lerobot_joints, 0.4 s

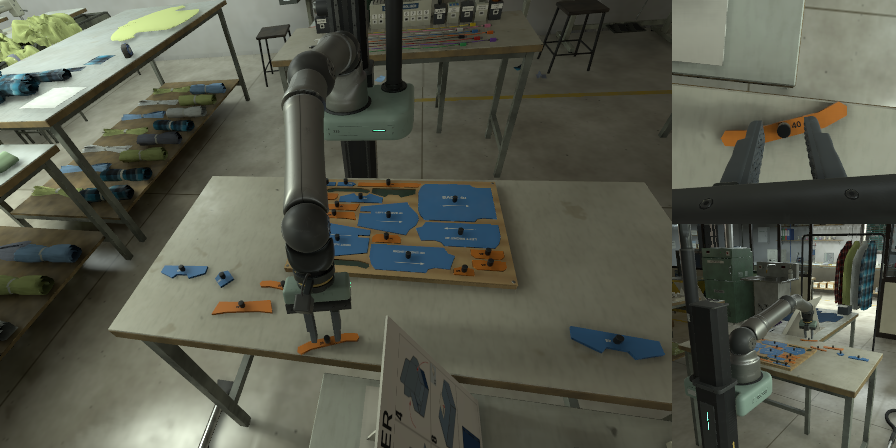R joints 1 72 17 40 -17 51 0, 828 76 33, 31 6 -95, 19 -98 0, 33. Torso joints 523. Base. Camera 1104 217 616, -68 -21 -71, -17 98 -12
{"j1.pos": 0.6, "j2.pos": 72.1, "j3.pos": 17.2, "j4.pos": 39.9, "j5.pos": -17.4, "j6.pos": 51.2, "j7.pos": 0.2, "grip.pos": 30, "t1.pos": 523.3, "forward.pos": 0.0, "left.pos": 0.0, "turn_left.pos": 0.0}

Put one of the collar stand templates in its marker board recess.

{"j1.pos": 0.6, "j2.pos": 72.8, "j3.pos": 17.0, "j4.pos": 39.9, "j5.pos": -17.4, "j6.pos": 50.4, "j7.pos": 0.2, "grip.pos": 30, "t1.pos": 523.2, "forward.pos": 0.0, "left.pos": 0.2, "turn_left.pos": 0.0}
